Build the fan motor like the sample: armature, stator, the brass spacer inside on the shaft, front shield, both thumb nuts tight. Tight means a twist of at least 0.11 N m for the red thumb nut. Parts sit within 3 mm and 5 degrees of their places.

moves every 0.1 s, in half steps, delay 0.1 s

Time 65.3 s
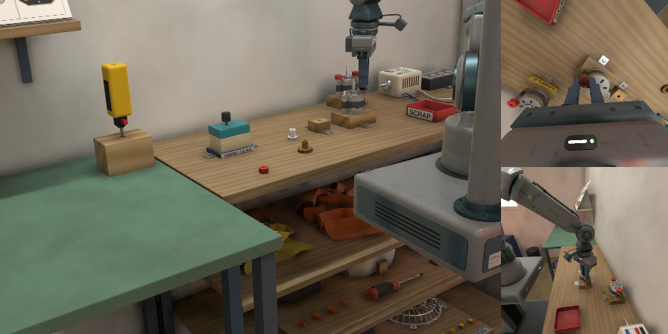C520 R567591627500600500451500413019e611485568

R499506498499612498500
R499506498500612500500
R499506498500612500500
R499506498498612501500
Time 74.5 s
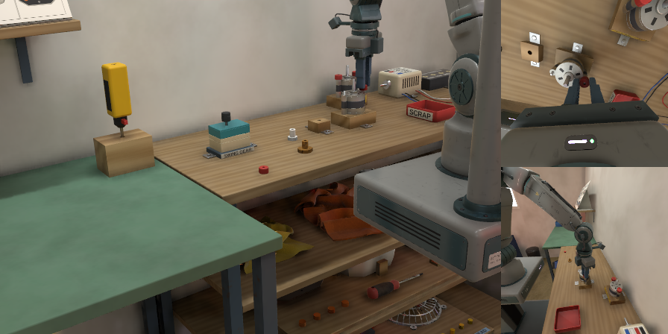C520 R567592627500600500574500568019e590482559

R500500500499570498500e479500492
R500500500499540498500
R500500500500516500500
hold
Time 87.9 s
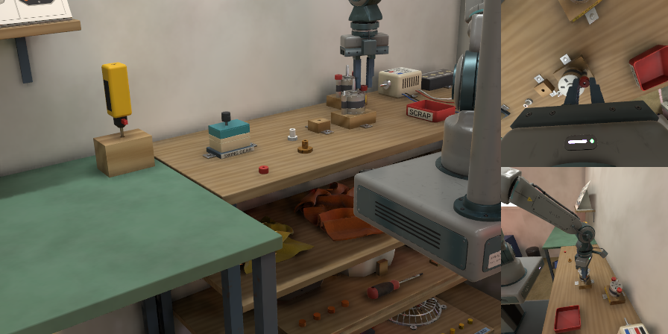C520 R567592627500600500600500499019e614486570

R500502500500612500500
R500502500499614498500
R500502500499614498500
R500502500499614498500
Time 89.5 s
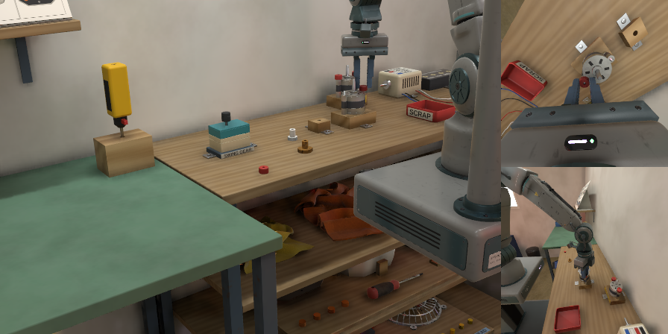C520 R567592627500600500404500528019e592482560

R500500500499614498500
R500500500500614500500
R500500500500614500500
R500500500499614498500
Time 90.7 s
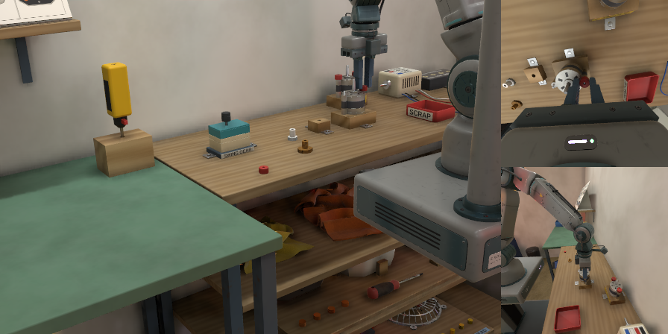C520 R567592627500600500595500532018e576483556

R500500500502544499500e416524476
R500500500502524499500
hold
hold
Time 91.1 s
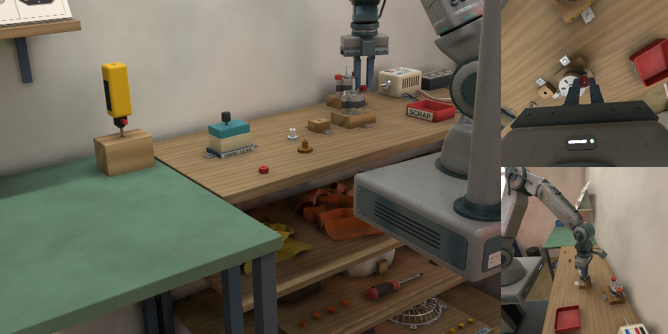C520 R567592627500600500600500505018e566486552

R500500500500514500500e466516494
R500500500500526500500e436530490
R500500500499532498500e425540487
R501500502499530498500e426546489
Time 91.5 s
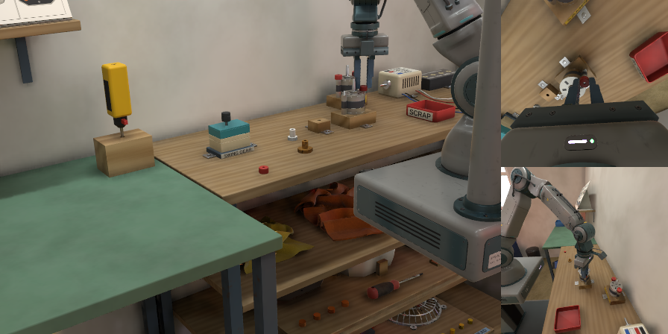C520 R567592627500600500600500494018e555491551

R501500502500520500500
hold
hold
R500500500500514500500e464528494
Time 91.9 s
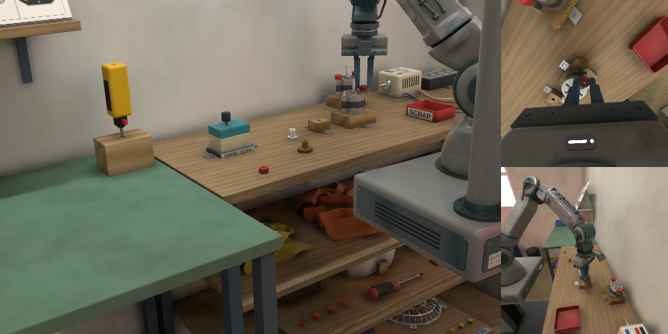C520 R567592627500600500599500484018e550495550

R502500499500524500500e433554493
R502502499501528497500e424568494
R503502501501526497500e429572498
R501502502500516500500e456552501
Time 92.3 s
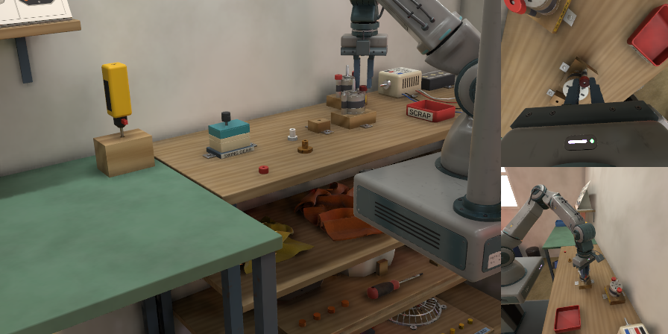C520 R567592627500600500595500469019e536507549

R501502502500508500500
hold
hold
R500502500500502500510
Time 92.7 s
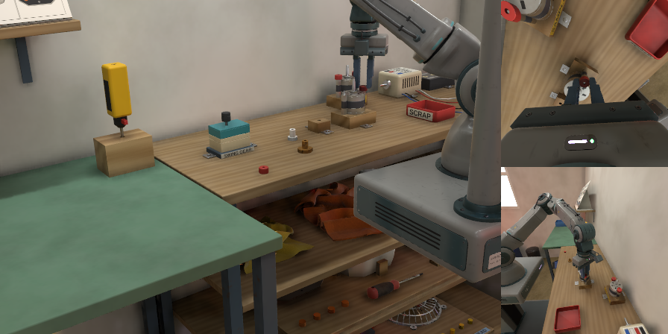C520 R567592627500600500594500465019e534510549

R502502499500502500505
R502498499
R500478500e497500495
R499456498500498500514e496500489
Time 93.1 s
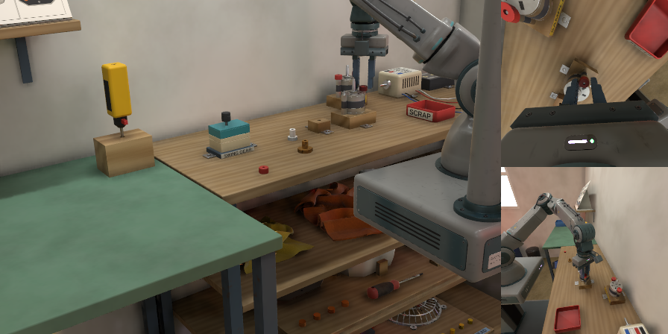C520 R567591627500600500593500464024e534510548

R491438489500486500500e502484473
R481434476500470500500
R465458453500444500500
R451492434500420500500
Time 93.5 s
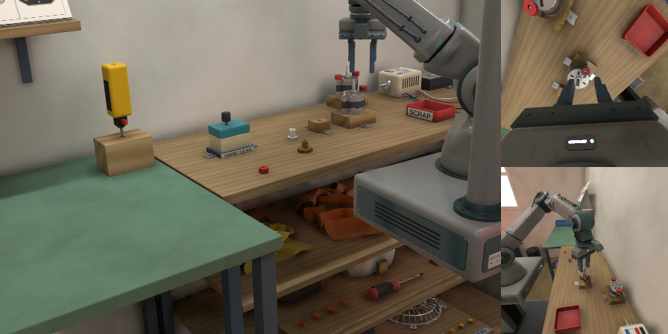C520 R564578623500600500598500480038e535504539

R441510421500406500500
R439514418500400500500
R438514416499398498500
R438514416499398498500
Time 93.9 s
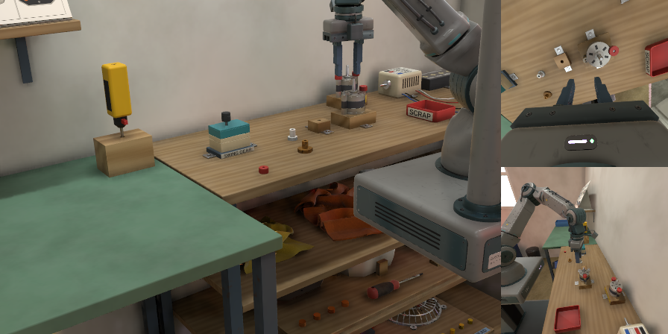C520 R551580606500600501587500549038e542494521

R438514416498398501500
R438514416498398501500
R436514417498398501500
R436514417500398500500e549474469
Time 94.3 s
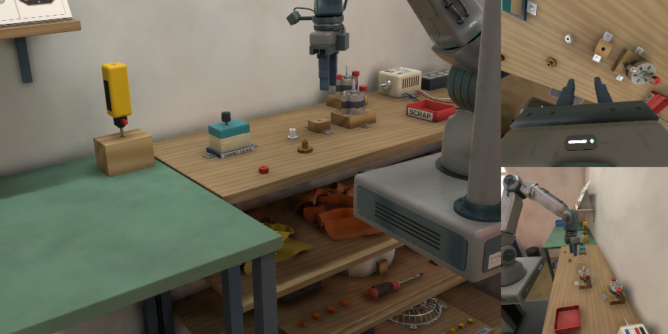C520 R537584588500600500528500596038e554486509

R438514416500398500500e544478476
R438514416498398501500e538480486
R436514417498398501500
R436514417498398501500
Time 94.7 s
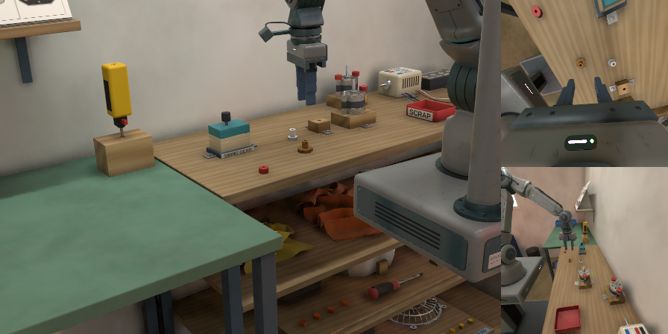C520 R523587570500600500453500588038e563482505

R438514416498398501500
R439516418498400501500
R442524423500406500500
R446536430500416500500e474516488
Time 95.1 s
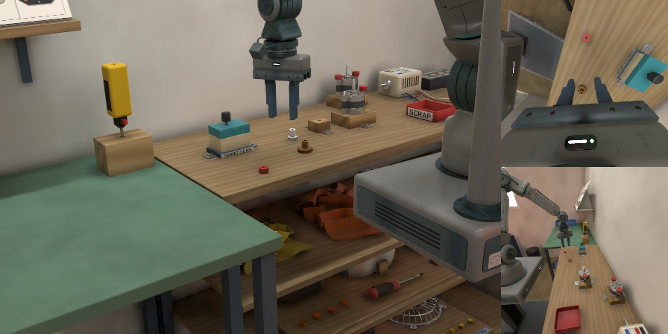C520 R509590552500600500405500531038e563482505

R459558447498436501500e458524488
R475574466498458501500
R489568486498480501500
R497548495500494500500
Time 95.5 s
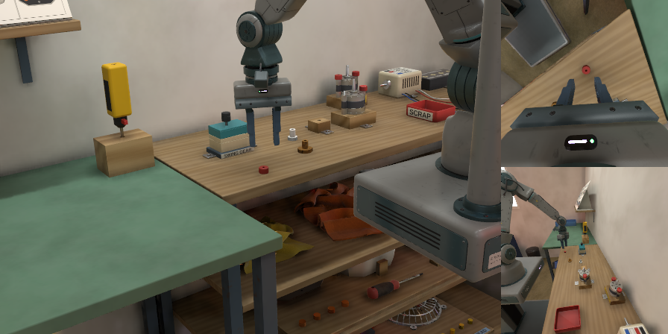C520 R501604542500600500401500488038e554487503

R500522500
hold
R503500501
hold
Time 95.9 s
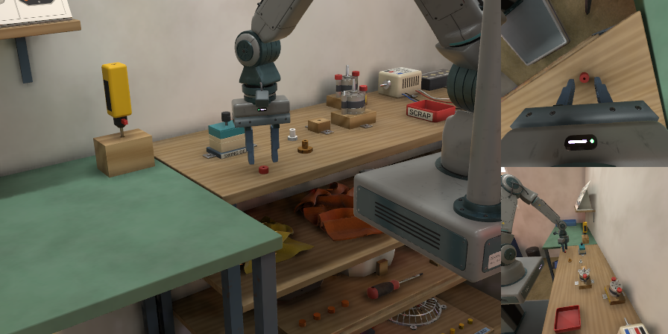C520 R501608542500600501401500487038e552488503

hold
hold
hold
R499512498
R500524496
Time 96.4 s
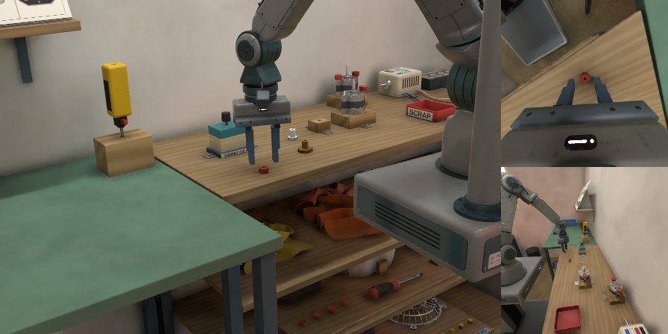C520 R501609542500600500401500488038e551489503

R500520496
R499508498
R500502500
hold
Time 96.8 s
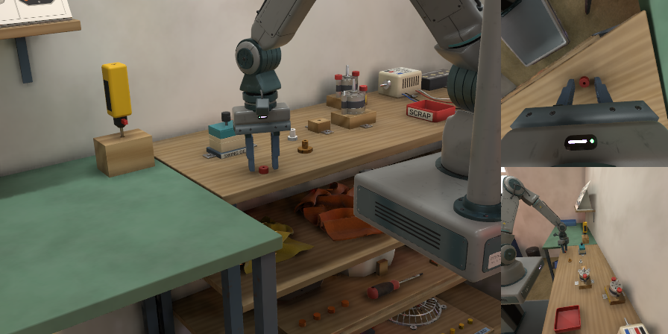C520 R501612541500600501401500488038e549490503

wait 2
R500500500498500501462
hold
R500500500500500500500
hold
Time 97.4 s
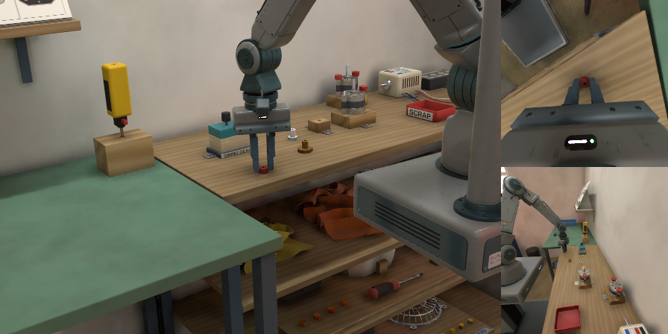C520 R501612541500600500401500488019e549490504

R500490500
R501472502
R502448499
R500424500
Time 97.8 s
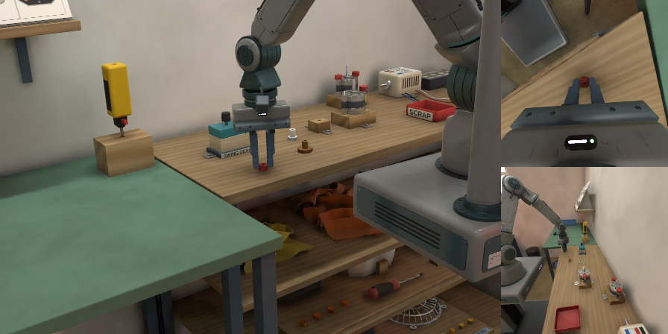C520 R501608541500600500401500488019e554487503

R503408505500494500500
R507400512500484500500e563464511
R516408523500468500500
R524428537499446498500
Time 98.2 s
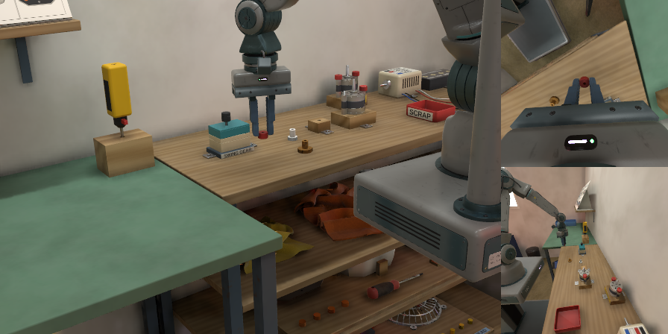C520 R502588543499600500402499479019e567479506

R535454554499428498500
R541476564500414500500
R546490568500404500500
R549498571500400500500
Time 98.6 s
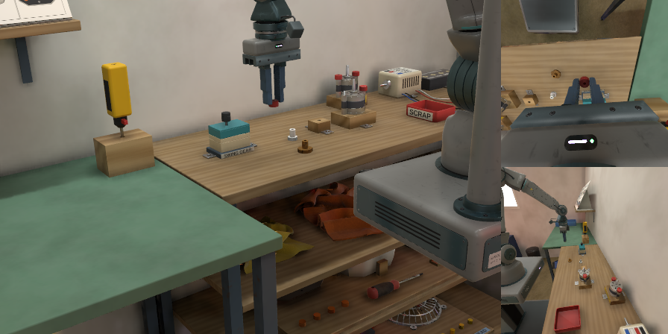C520 R510579555500600500429500429019e576475516

R548502572500400500500
R548500572500400500500e512498523
R548500572500398500500e508500521
R548500572500398500500e507500524
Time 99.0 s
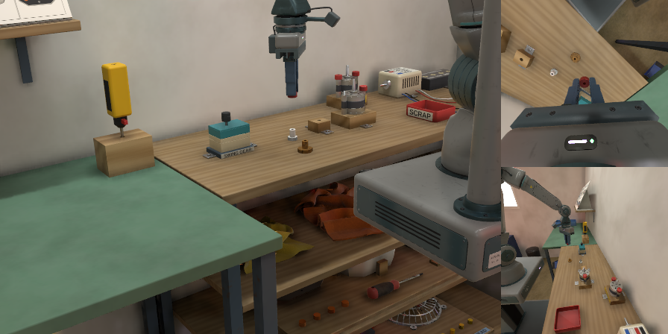C520 R521579570500600499496499400019e579475522

R549500573500400500500e506500526
R548500572501400502500e504500526
R548500572501398502500
R548500572500398500500
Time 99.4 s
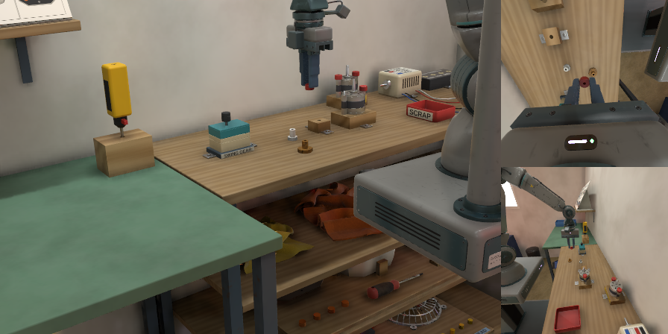C520 R532579586500600500566500425019e580475528

R548500572500398500500
R548500572500398500500
R539500558500416500500
R523500535501450502500
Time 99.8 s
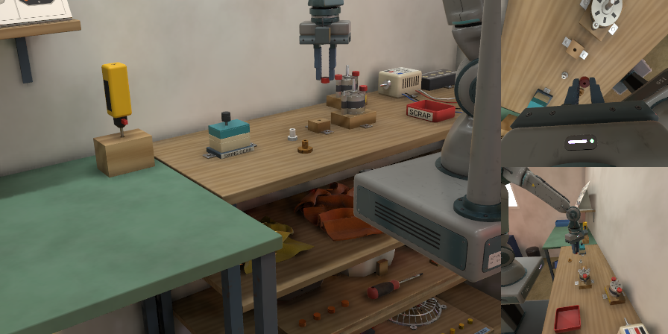C520 R542579601500600499599500490019e579476536

R512500516501474502500
R509500511502480499500
R508500514502482499500
R508500514500482500500
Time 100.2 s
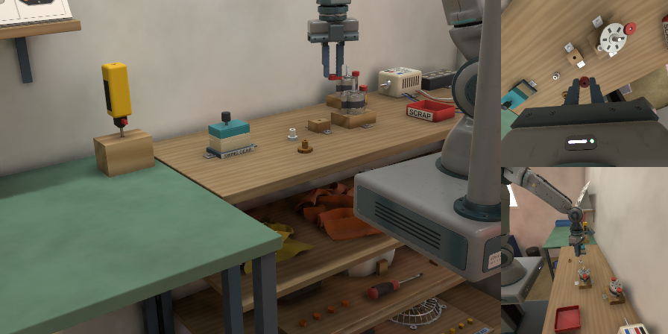C520 R545579605500600500599500512019e579476537

R508498514500482500500
R508500514500482500500
R508500514500480500500
R510502513498480501500e523500523
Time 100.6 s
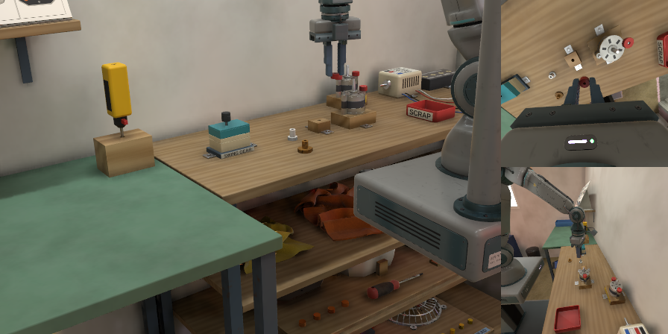C520 R547579608500600500597500525019e579477539

R510502513498482501500e543498533
R511498514500484500500e548498534
R507498512500482500500e546500533
R507500512500482500500e546502533
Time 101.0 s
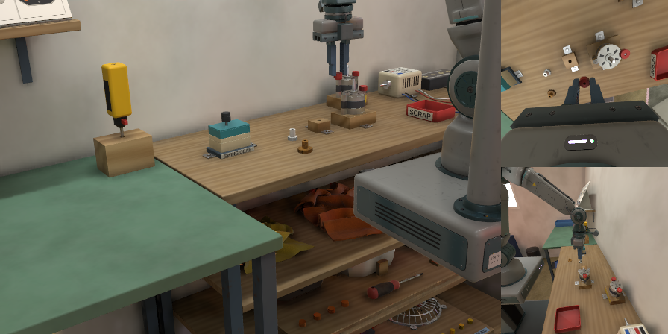C520 R549579611500600500592500539019e589477546

R510500513501482502500e546504533
R508498514501482502500e546506533
R507498512498482501500e545508536
R507500512498482501500e545512536
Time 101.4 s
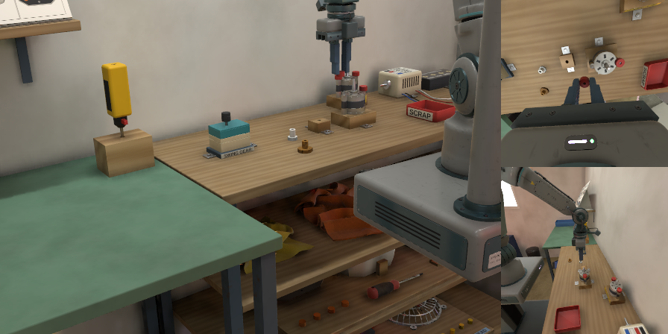C520 R551579614500600500586500551019e599478554

R511504514500480500500e551516542
R514512520500472500500e564526557
R511516519501474502500e563532558
R506520510e540524539
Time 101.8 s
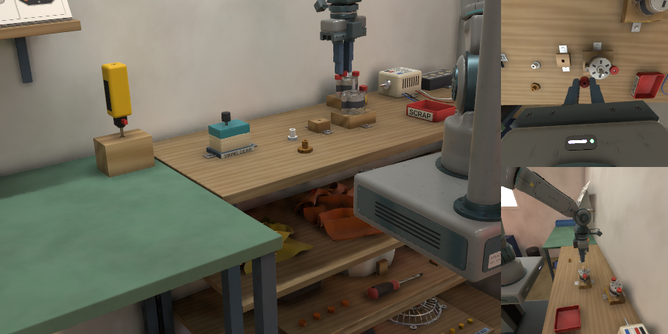C520 R554581617500600500576500565019e611483564

R500516500e514514520
R497510499
R500504500500498500500
hold
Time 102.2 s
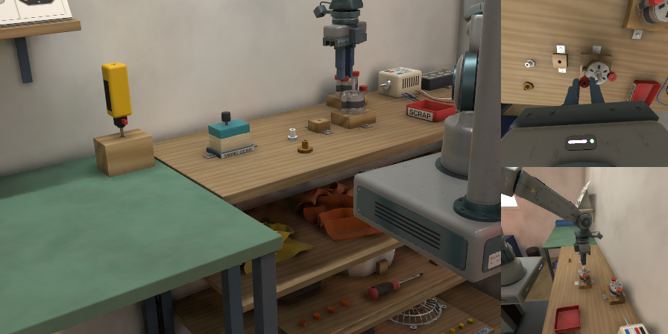C520 R554584618500600500574500568019e613485567

hold
hold
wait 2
R500508500
R499518503503500501500e509508511
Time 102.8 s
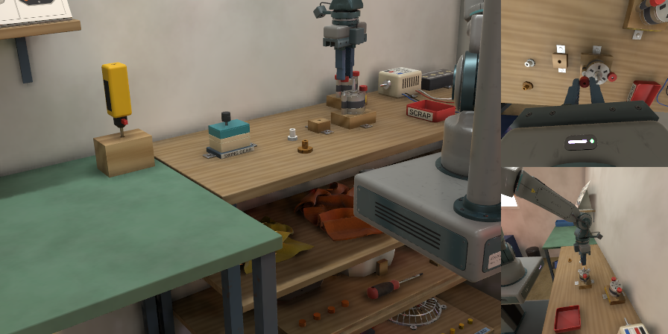C520 R554584618500600500573500568019e613485567

R499522503504500502500e512510516
R501520502e512510516
R500516500e511510514
R500514500e511512514
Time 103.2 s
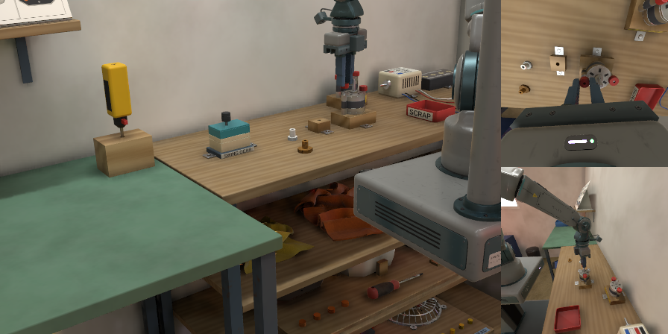C520 R554589618499600502573500568019e616487571

R500512500e510510513
R500510500e510510513
R500510500e506508510
R500510500
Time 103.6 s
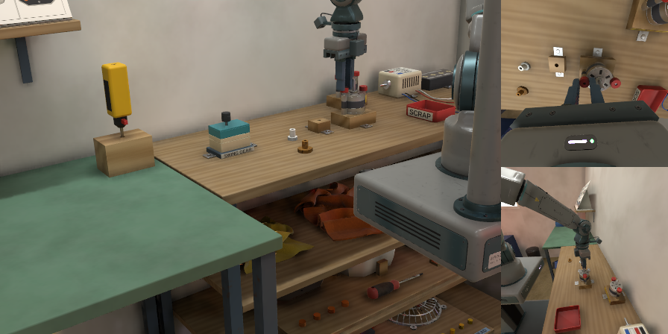C520 R554591618499600502573500568019e618490573

hold
hold
R500502500500528500500
R500502500500560500500
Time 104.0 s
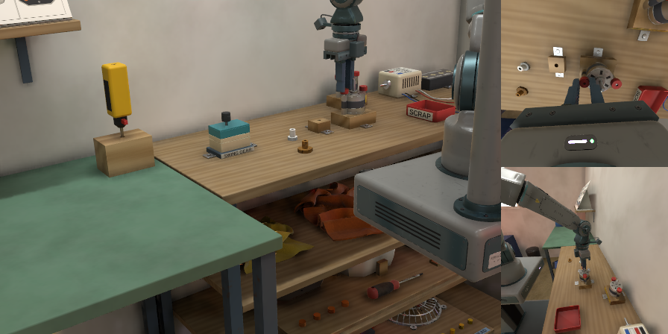C520 R554592618499600502578500562019e617489573

R500502500500586500500
R500502500500602500500
R500502500499610498500
R500502500499612498500
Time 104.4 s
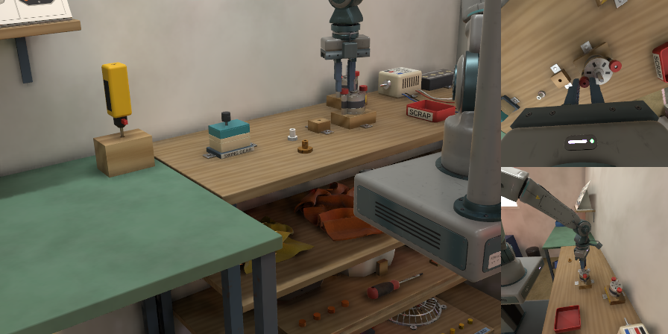C520 R554591618500600502600500495019e609485568

R500502500500614500500
R500502500500614500500
R500502500499612498500
R500502500499612498500
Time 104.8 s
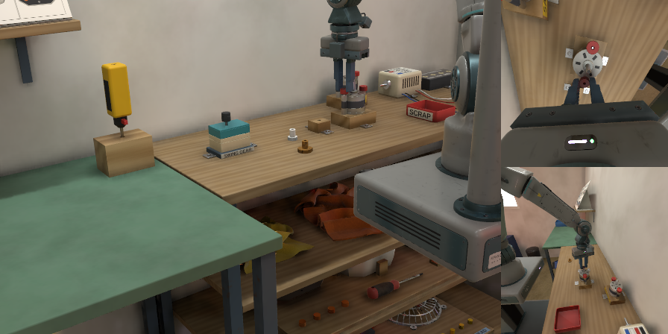C520 R554591618501600501562500422019e602483564

R500502500499612498500
R500502500499612498500
R500502500499612498500
R500502500499612498500
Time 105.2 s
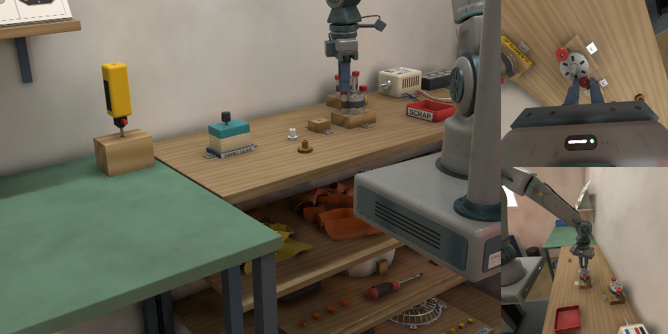C520 R554591618502600500483500401019e597482562

R500502500500612500500e485500495
R500502500500612500500
R500502500500612500500
R500502500500612500500
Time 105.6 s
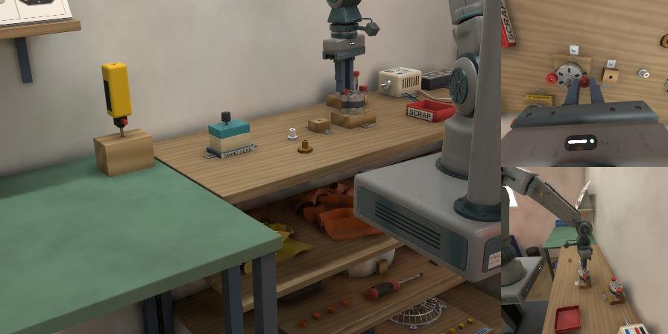C520 R554591618501600498415500447019e593481560

R500502500500612500500
R500502500500610500500
R500502500500610500500
R500502500500612500500
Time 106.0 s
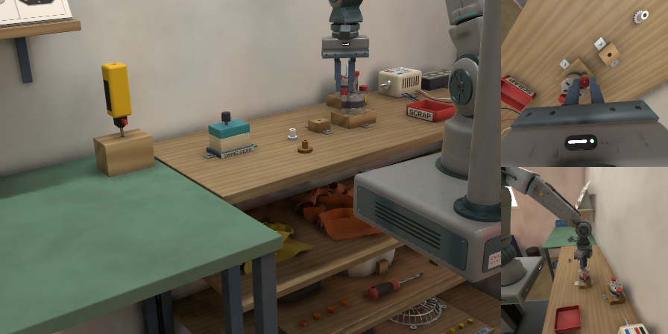C520 R554591618499600499404499527019e589481557

R500500500500612500500
R500500500500612500500
R500500500500612500500
R500500500499612498500
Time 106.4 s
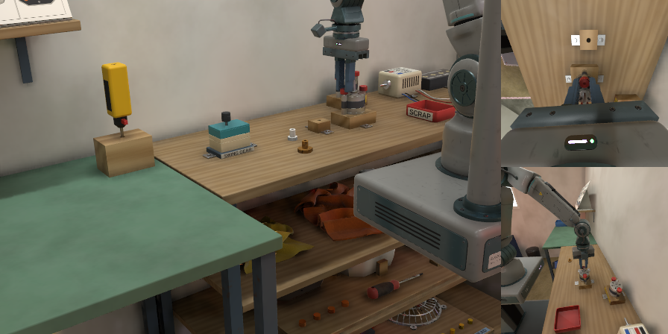C520 R554591618498600500456499590019e586480555

R500500500499612498500
R500500500500612500500e489498493
R500500500500612500500
R500500500500608500500
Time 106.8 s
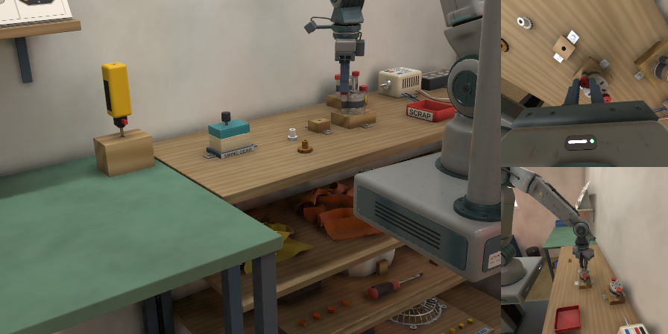C520 R554591618498600501538499593019e583480553

R500500500500592500500
R500500500500572500500
R500500500500542500500
hold
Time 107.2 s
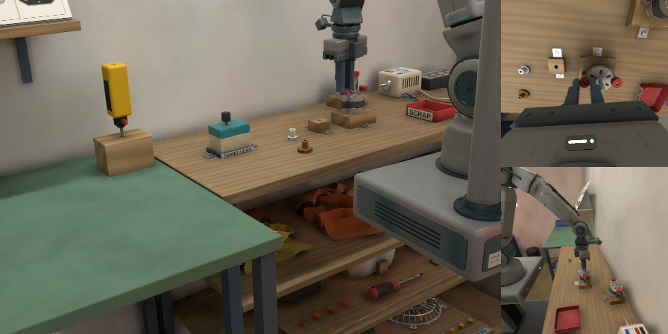C520 R554591618499600502580500560019e580480551

hold
hold
R500500500500500500510
R500500500500500500507
hold
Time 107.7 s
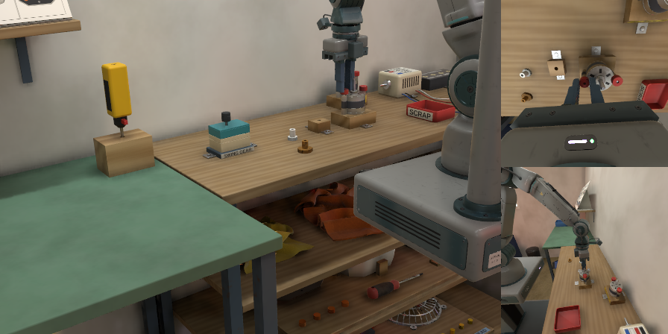C520 R554591618499600502580500560029e580480551

hold
R500500500500484500500
R500500500500456500500
R500500500500426500500
